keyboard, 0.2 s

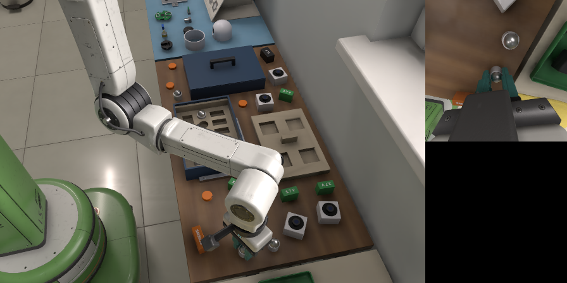R 55 804 331, 0 100 0, 66 0 -75, 24. Base. Camera 832, -2 78 62, 100 2 0

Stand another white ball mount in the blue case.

> a2 r15 w8 q2 x24
